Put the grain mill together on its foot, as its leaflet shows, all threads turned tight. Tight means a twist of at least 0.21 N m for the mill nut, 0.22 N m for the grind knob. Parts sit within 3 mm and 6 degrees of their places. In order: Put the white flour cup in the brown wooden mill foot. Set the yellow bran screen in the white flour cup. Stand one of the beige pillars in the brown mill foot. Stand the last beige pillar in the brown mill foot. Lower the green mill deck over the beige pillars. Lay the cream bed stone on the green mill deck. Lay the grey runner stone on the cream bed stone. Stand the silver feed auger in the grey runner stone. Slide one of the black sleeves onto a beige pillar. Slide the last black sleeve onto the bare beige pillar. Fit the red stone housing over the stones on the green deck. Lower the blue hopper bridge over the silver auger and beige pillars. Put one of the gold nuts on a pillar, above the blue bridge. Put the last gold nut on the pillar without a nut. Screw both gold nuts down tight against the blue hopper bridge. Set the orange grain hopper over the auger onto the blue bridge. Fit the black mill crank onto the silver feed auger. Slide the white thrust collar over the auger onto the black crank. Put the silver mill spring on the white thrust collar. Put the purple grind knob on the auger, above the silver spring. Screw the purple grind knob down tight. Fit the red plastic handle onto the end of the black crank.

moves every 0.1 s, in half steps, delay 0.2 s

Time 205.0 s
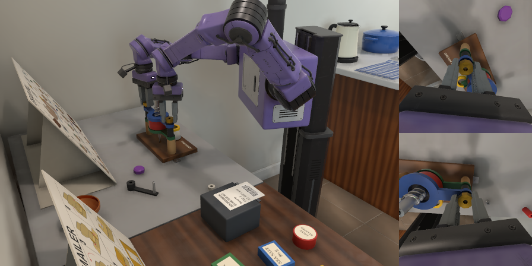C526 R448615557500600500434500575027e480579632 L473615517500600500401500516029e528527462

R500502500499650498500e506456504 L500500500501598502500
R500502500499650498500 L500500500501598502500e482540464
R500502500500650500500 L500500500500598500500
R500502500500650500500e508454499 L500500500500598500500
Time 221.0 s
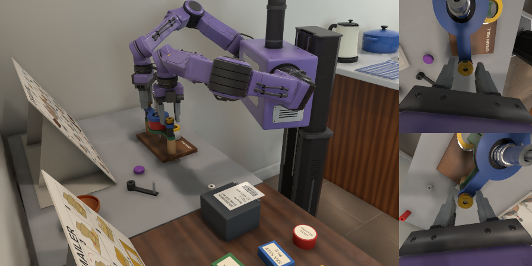C526 R447616557500600500485500401042e491540626 L473616517499600500595500532043e518555445

R500500500500352500500 L501498502500402500500
R500500500500352500500e477554518 L500498500500402500500
R500500500500352500500 L500500500502402499500
R500500500500352500500e482554514 L500500500502402499500e510468513
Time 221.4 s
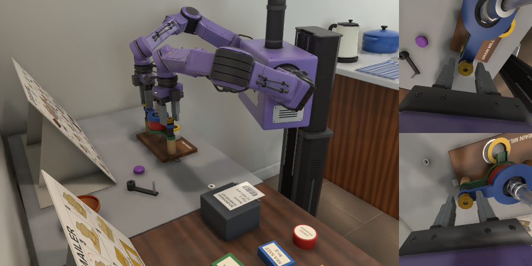C526 R448616557500600499556500417042e487547630 L473616517500600500568500573043e520550447

R500500500500350500500 L500500500500402500500
R500500500500350500500e484552509 L500500500500400500500
R500502500501350502500 L500500500500400500500
R500502500499352503500e488550507 L501500502500400500500
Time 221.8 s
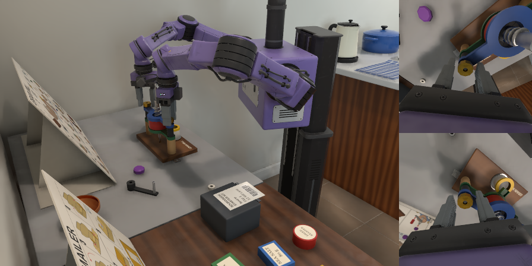C526 R448616557501600500599499488042e484556632 L473616517500600500518500598043e521544450

R500500500498352501500 L500498500500402500500
R500500500500352500500e490550502 L502498499502402499500e514466522
R500500500500350500500 L500498500502402499500
R502500499500350500500e490554498 L502500499502402499500
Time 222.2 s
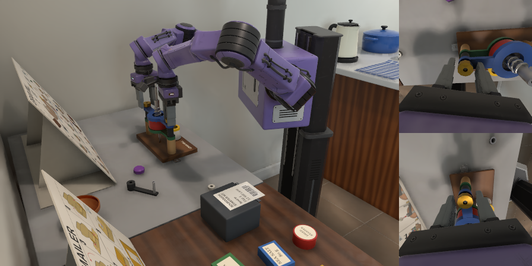C526 R448616557500600500574500567042e482564633 L473616517500600500462500592043e524537454

R500500500500350500500 L500500500500402500500
R500500500500352500500 L500500500500402500500
R500500500498352501500e495548493 L501500502500400500500e517466539
R500500500498352501500 L500500500500400500500
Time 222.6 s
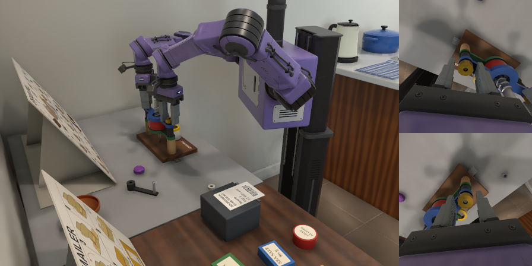C526 R448616557501600500497500600042e481572633 L473616517500600500418500557043e526531458

R500502500498350501500e496556491 L500500500500402500500e510480528
R500500500501352502460 L500498500502402499460e518468542
R500500500501384502460 L500498500502424499460
R502500499500432500469 L500498500500454500462
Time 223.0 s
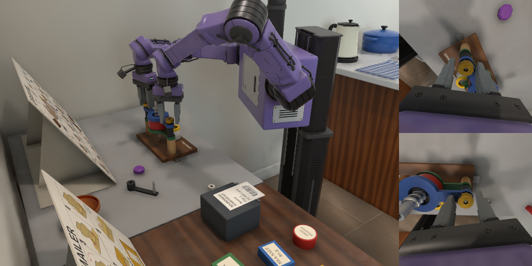C526 R448616557500600500423501563042e480580632 L473616517499600500400499504043e529525465

hold
L502498499500498500500
R502500499500534500500 L502498499500524500500
R502500499500582500500e500476504 L502498499500556500500
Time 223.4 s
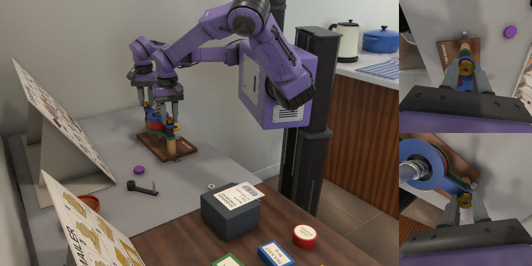C526 R447616557500600500402500517027e480584631 L473616517500600500405500470029e531522469

R502500499500626500500 L502500499500584500500
R502500499500648500500 L502500499500598500500
R502500499500654500500e504448509 L502500499500602500500
R502500499499654498500 L500500500500602500500
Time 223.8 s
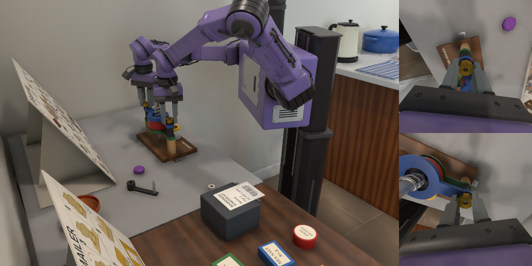C526 R447616557500600500413500550027e480581632 L473616517500600500400500493028e530524466

R502500499499654498500e505458507 L500500500500602500500
R502500499499652498500 L500500500498602501500e481542460
R502500499499652498500 L500500500498602501500
R502500499499652498500 L500500500500602500500
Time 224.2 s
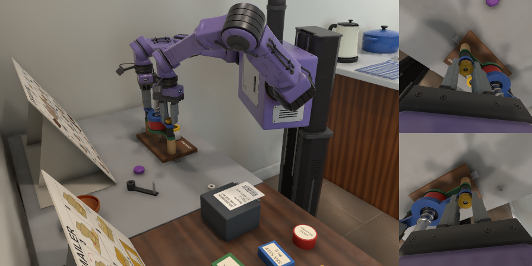C526 R447616557500600500483500599027e481573633 L473616517500600500413500550028e527530460

R502500499499654498500e510448498 L500500500500600500500
R502500499499654498500 L500500500500600500500
R502500499499654498500e511454495 L500500500501602502500
R502500499500654500500 L500500500501602502500
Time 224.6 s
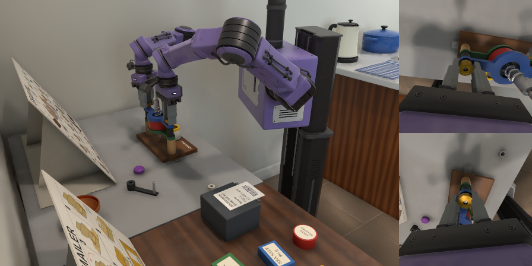C526 R447616557500600500565500576027e482564633 L473616517500600500456500590028e524537454

R503500501502654499500e513452490 L500500500500602500500
R503502501501652497500 L500500500500602500500
R503502501501652497500e514454487 L500500500500602500500e488542481
R503502501499652498500 L500500500500602500500
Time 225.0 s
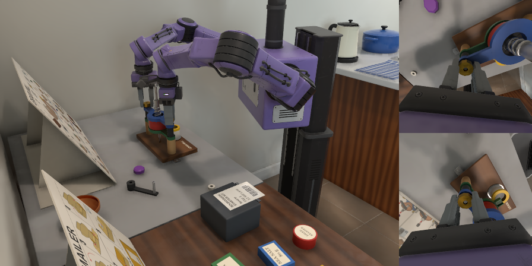C526 R447616557500600500600500498027e484556632 L473616517500600500512500599028e522543450

R503502501499638498500e515458485 L498500501500592500500
R503500501499618498500 L500500500500578500500
R503500501501600497500e512472486 L500500500500564500500
R503502501501590497500 L500500500500558500500
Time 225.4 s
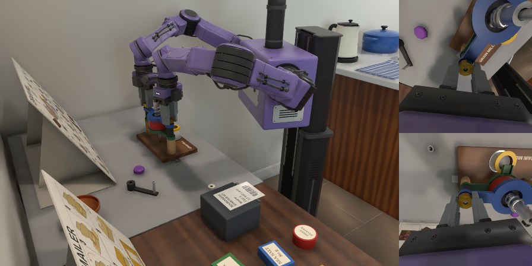C526 R447616557500600500563500422027e487548630 L473616517500600500565500576028e520549447

R503502501502588499500 L500500500500558500500
R503502501500586500500e513472484 L500500500501558502500
R503502501500566500500 L500500500501544502500
R503500501500538500500 L500500500500526500500
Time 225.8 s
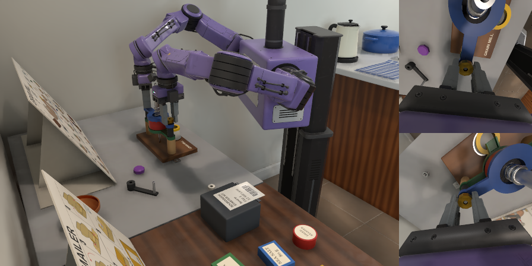C526 R447616557500600500513500401027e489543628 L473616517500600500588500548028e519553446

hold
hold
R503500501500500500500
hold
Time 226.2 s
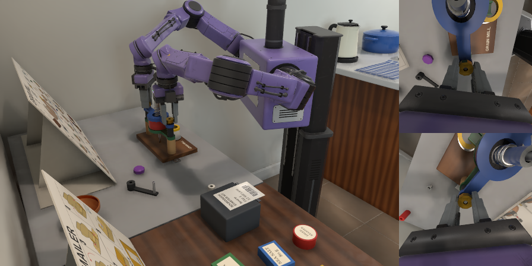C526 R447616557500600500483500401027e491540626 L473616517500600500595500530028e518555446

hold
R500500500500500500500
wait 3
R500500500500498500515 L501500502500500500515
hold
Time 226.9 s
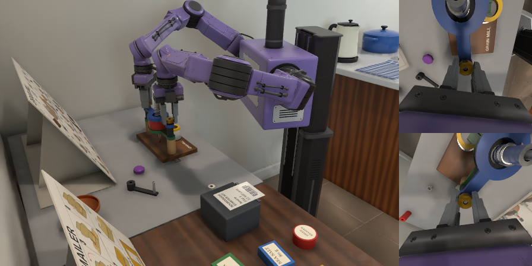C526 R447616557500600500482500402027e491540626 L473616517500600500596500530028e518555446

hold
L500500500
R501498502500492500500 L500500500500492500500
R503500501500456500500 L500500500500456500500
R503500501500414500500e486530517 L500500500500414500500
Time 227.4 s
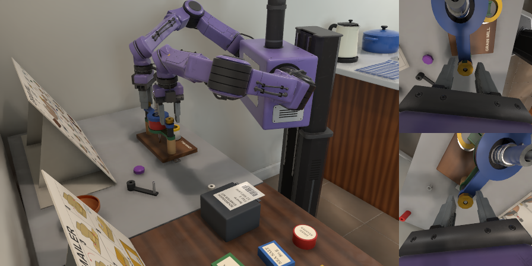C526 R447616557500600500482500402042e491540626 L473616517500600500596500530043e518555446

R502502499500380500500 L500500500500382500500
R500502500500366500500e478548520 L501500502500368500500
R500500500500364500500 L500498500500364500500
R500500500500364500500e479550518 L500498500502364499500e515454520
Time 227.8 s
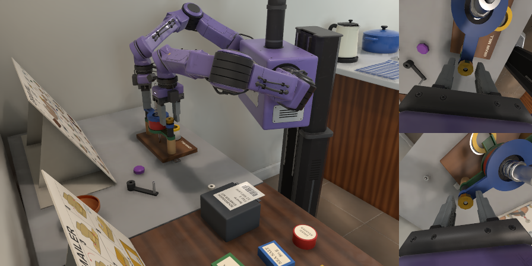C526 R448616557500600500520500402042e489544628 L473616517500600500578500563043e519551447

R500500500500364500500 L500498500502364499500
R500500500500364500500e482550514 L500500500502364499500
R500500500500364500500 L500500500500364500500
R500500500500364500500e487546510 L500500500500364500500
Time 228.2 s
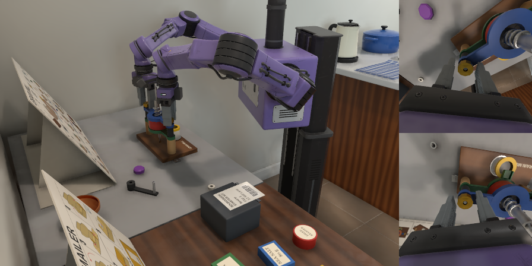C526 R448616557500600500583499445042e486551631 L473616517500600500511500599043e522543450

R500500500498364501500 L500498500500364500500
R500500500498364501500e488546507 L500500500502364499500e521452543
R500500500498364501500 L500500500502364499500
R500500500501364502500e491544504 L500500500502364499500
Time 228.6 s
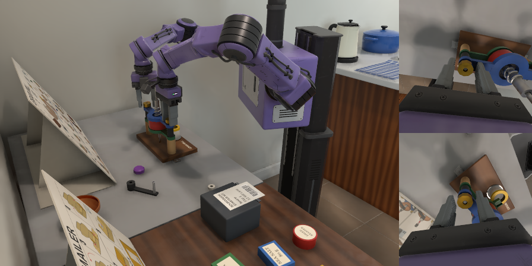C526 R448616557501600500598499520042e483559633 L473616517500600500438500578043e525534456

R500500500501362502500 L500498500499364498500
R502500499501370502460e491544499 L502498499499370498460e523458558
R500500500500406500460 L500498500500406500460
R500500500500450500471 L500500500500450500465
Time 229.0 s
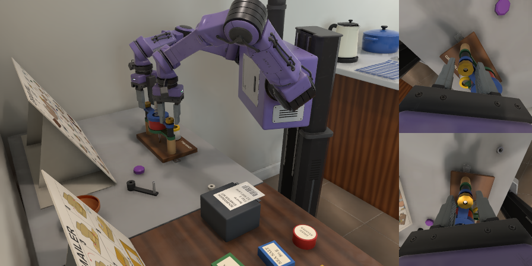C526 R448616557500600500555500583042e482566633 L473616517500600500401500511043e529525465

hold
R500502500500502500500 L502500499500502500500
R500502500500532500500 L502500499500532500500
R500502500500562500500 L502500499500564500500
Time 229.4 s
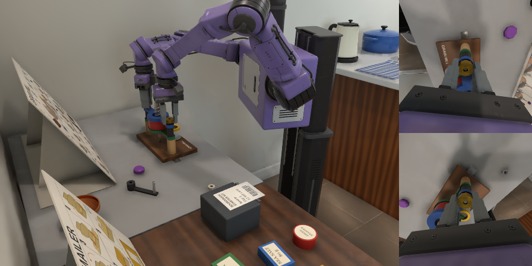C526 R448616557500600500517500599029e481570633 L473616517500600500405500470029e531522470

R500502500500588500500e505474502 L502500499500588500500
R500502500500598500500 L502500499500598500500
R501502502500600500500 L500500500500600500500
R501500502500600500500e506470499 L500500500498600501500
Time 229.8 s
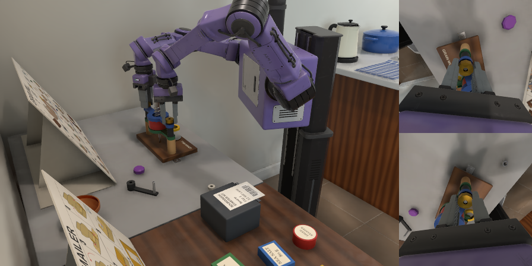C526 R448616557500600500543500590029e482567633 L473616517500600500400500497029e530524467

R501500502500600500500 L500500500498600501500
R501500502500596500500 L500500500500596500500e483542460
R501500502500580500500 L500500500500580500500
R500500500500472500500e498508501 L500500500500472500500
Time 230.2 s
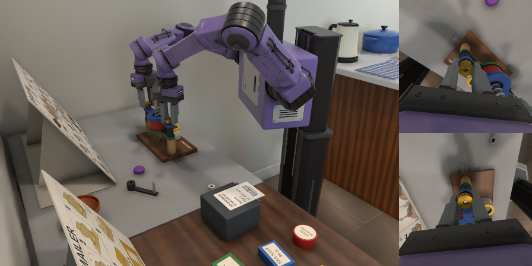C526 R448616557500600500585500553029e483562633 L473616517500600500414500551029e527529460

hold
hold
hold
L500500500500496500500
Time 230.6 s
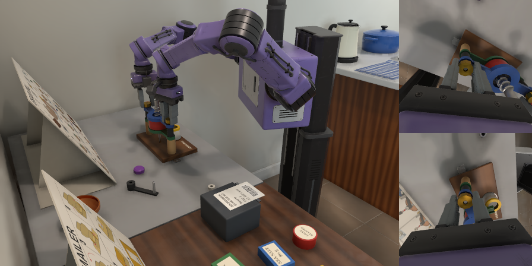C526 R447616557500600500589500545029e483561633 L473616517500600500419500559029e526531459

R502500499500506500500
R502500499500520500500
R502500499500532500500
R502500499500540500500
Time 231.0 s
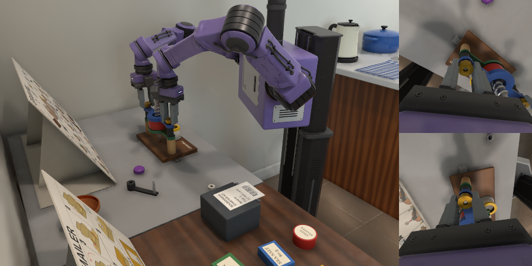C526 R447616557500600500586500552028e483562633 L473616517500600500415500552029e526530460

R500500500500544500500e502492499
R501500502500544500500
R501498502500538500500
hold
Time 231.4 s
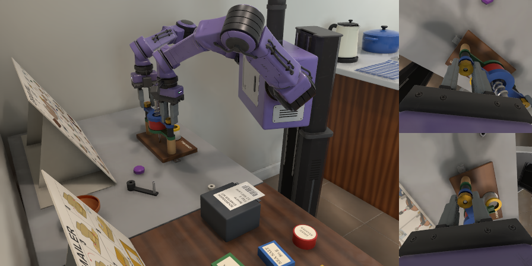C526 R448616557500600499594500535029e483559633 L473616517500600500415500552029e526530460

hold
hold
hold
R501500502499516498500
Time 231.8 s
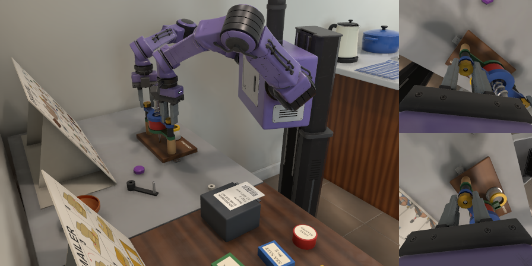C526 R447616557500600500598500519029e484559633 L473616517500600500415500552029e526530460

R501500502499530498500
R501500502500542500500
R500498500502544499500
R502498499502532499500
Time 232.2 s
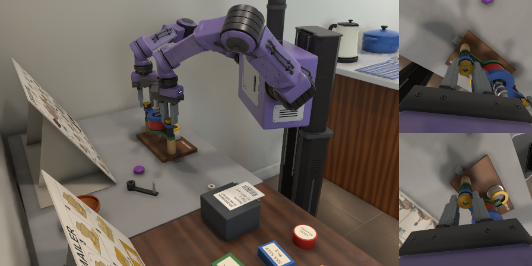C526 R447616557500600499600500509029e484558633 L473616517500600500415500552029e526530460

hold
R500498500500506500500
hold
hold
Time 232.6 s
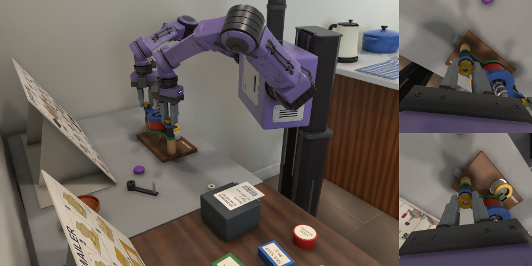C526 R447616557500600500600500492027e484555632 L473616517500600500415500552029e526530460

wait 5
R502498499500522500500e501500502 L500500500500532500500
R502498499500546500500 L500500500500564500500
R502498499500566500500 L500500500500590500500
R500500500500488500500 L500500500500484500500
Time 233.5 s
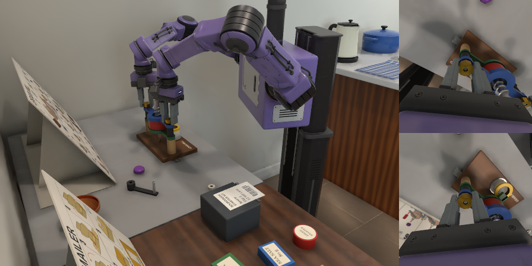C526 R447616557500600500599500487027e484555632 L473616517500600500419500559029e526530459

hold
hold
hold
hold
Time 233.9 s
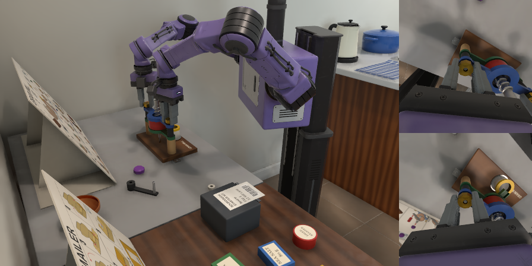C526 R447616557500600500599500485027e485554632 L473616517500600500420500560029e526531459

R501500502500508500500
R501500502500520500500e500498500
R501500502500530500500
R501500502500534500500
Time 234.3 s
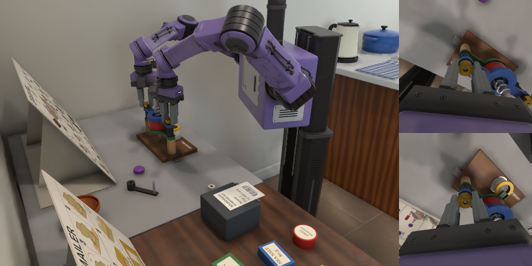C526 R447616557500600499599500486027e485554632 L473616517500600500418500558029e526530459

hold
R501500502502516499500
hold
R500500500
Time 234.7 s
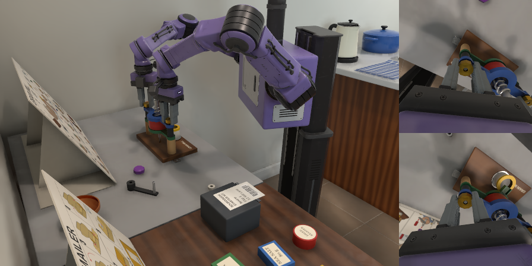C526 R447616557500600499596500471027e485553632 L473616517500600500418500558029e526530459

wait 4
R500502500
hold
hold
L500500500500540500500e492520482
L500500500500582500500
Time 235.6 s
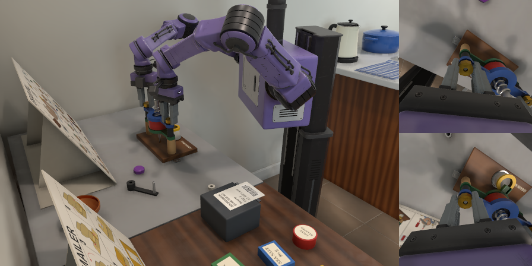C526 R447616557500600500595500469027e485553631 L473616517500600500418500558029e526530459

L500500500500616500500
L500500500500626500500
L500500500498628501500e480554465
L500500500498628501500
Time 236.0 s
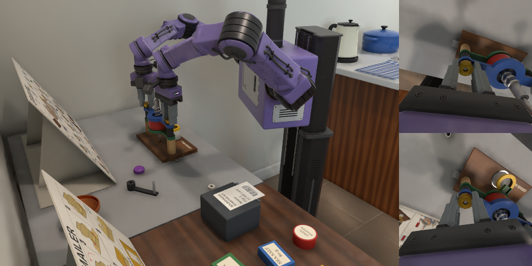C526 R447616557500600500595500469027e485553631 L473616517500600500443500582029e525534456

L500500500500628500500
L500500500500628500500
L500500500500630500500
L500500500500630500500e485550480
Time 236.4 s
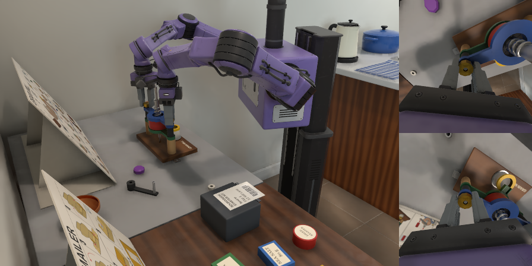C526 R447616557500600500595500469027e485553631 L473616517500600500513501599029e521543450

L500500500500630500500
L500500500500622500500
L500500500500586500500
L500500500500546500500
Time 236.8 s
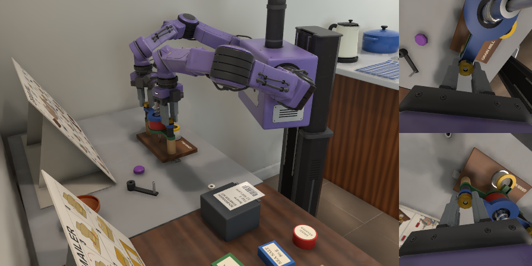C526 R447616557500600500595500469027e485553631 L473616517500600500577500564029e519551447

L500500500500516500500
hold
hold
hold
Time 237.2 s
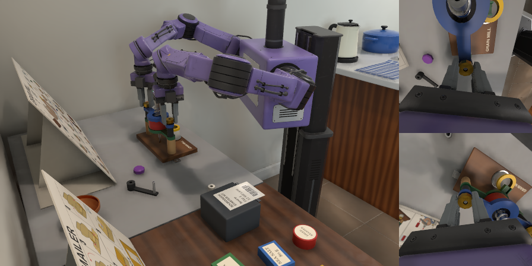C526 R447616557500600500595500469027e485553631 L473616517500600500595500530029e518554446

L500500500500500500514
hold
hold
hold
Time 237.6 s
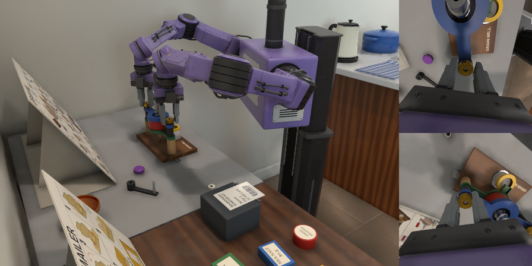C526 R447616557500600500595500469027e485553631 L473616517500600500595500530043e518554446

L500500500500476500500
L500500500500434500500e505480507
L500498500500394500500
L501498502502372499500
L501498502502366499500e514454518
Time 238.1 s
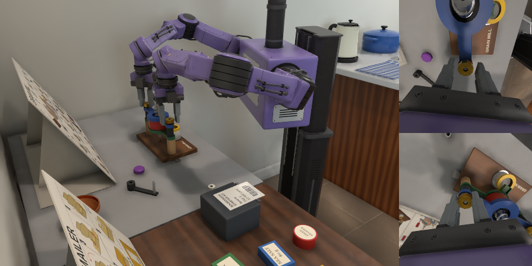C526 R447616557500600500595500469027e485553631 L473617517500600500591500541043e519553446

L500500500500364500500
L500500500500364500500
L498500501500364500500e516450526
L498500501501364502500
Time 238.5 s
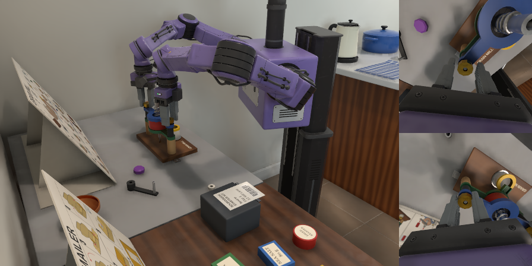C526 R447616557500600500595500469027e485553631 L474616517500600500539500592043e521546449

L500500500500364500500
L500500500500364500500
L500498500502364499500e521450539
L500498500502364499500
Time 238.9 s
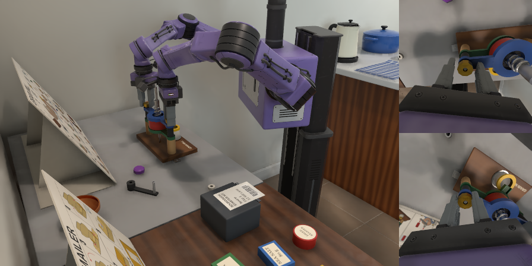C526 R447616557500600500595500469027e485553631 L473616517500600500463500593043e523537454

L500500500502364499500
L500500500500364500500
L500500500500364500500e525454559
L499498498500386500460
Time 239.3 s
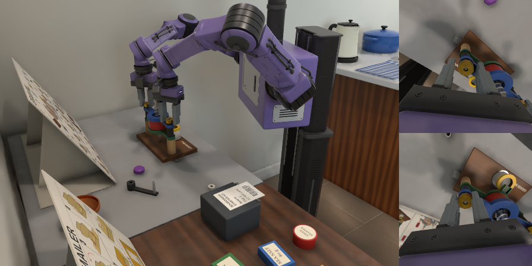C526 R447616557500600500595500469027e485553631 L473616517500600500408500539043e527528461

L499500498500428500460
L502500499500468500471
hold
L502500499500524500500
